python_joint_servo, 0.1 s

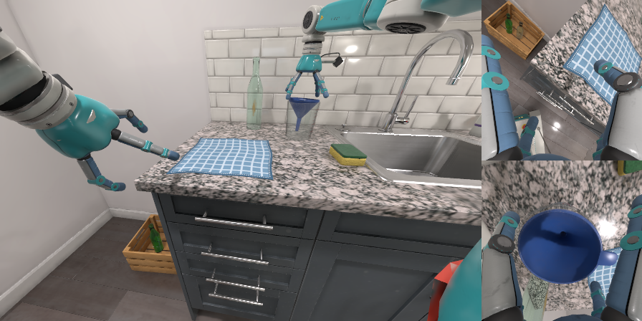R joints 72 66 -53 34 -99 95 82, 529 -627 167, 4 -2 -100, 18 98 -2, 126, tips 0 -72 123, 95 0 109, 0 72 123, -93 0 110. L joints 124 16 -132 99 26 -15 -53, 494 -51 95, 45 -46 -77, 54 -54 64, 105, tips 0 59 123, 95 0 110, 0 -59 123, -92 0 112. Torso joints 512. Camera 150 -54 225, 71 -53 -46, -59 -80 0
right.servo_j([1.258, 1.160, -0.933, 0.589, -1.735, 1.661, 1.434])
right.gripper.move(0.126)
right.move_thumb(0.000, -0.072, 0.123)
right.move_index(0.095, 0.000, 0.109)
right.move_middle(0.000, 0.072, 0.123)
right.move_ring(-0.093, 0.000, 0.110)
left.servo_j([2.163, 0.275, -2.307, 1.733, 0.456, -0.257, -0.926])
left.gripper.move(0.105)
left.move_thumb(0.000, 0.059, 0.123)
left.move_index(0.095, 0.000, 0.110)
left.move_middle(0.000, -0.059, 0.123)
left.move_ring(-0.092, 0.000, 0.112)
torso.move(0.512)

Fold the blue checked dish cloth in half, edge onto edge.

right.servo_j([1.275, 1.165, -0.935, 0.590, -1.737, 1.678, 1.436])
right.move_thumb(0.000, -0.073, 0.123)
right.move_index(0.097, 0.000, 0.108)
right.move_ring(-0.094, 0.000, 0.110)
left.servo_j([2.163, 0.275, -2.307, 1.734, 0.456, -0.257, -0.926])
left.move_index(0.097, 0.000, 0.108)
left.move_ring(-0.096, 0.000, 0.108)
